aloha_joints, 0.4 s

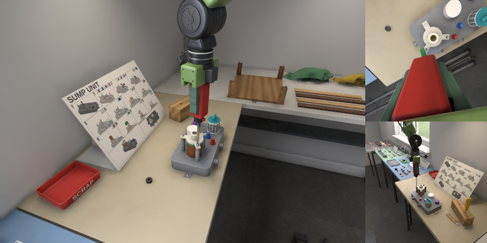R joints -3 31 120 0 28 -1, 715 41 244, 0 0 -100, 8 -100 0, 41. Torso joints 761. Camera 387 480 546, 56 -63 -53, -75 -66 -2
[-0.061, 0.543, 2.102, 0.008, 0.495, -0.024, 0.40, 0.761]

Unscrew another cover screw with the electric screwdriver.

[-0.060, 0.519, 2.080, 0.003, 0.541, -0.022, 0.31, 0.761]
